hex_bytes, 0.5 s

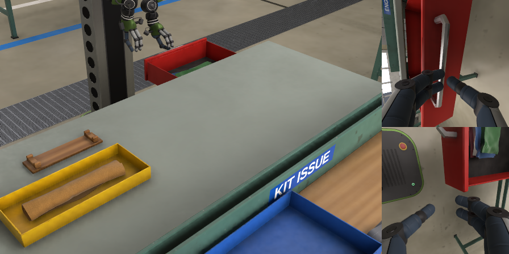R -254 922 2113, 26 93 -27, 65 -37 -66, 33, tips 0 -26 145, 12 24 146, -12 24 146. L -96 977 2267, 58 53 -61, -37 85 38, 4, tips 0 11 145, 12 -10 146, -12 -10 146. Base. Camera 1724, 1 54 84, 100 -2 0

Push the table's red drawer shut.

800800800800800800BCC8008008008008008008008008007FE7EF8758197F580DF7C800800800800800800800800800800800800
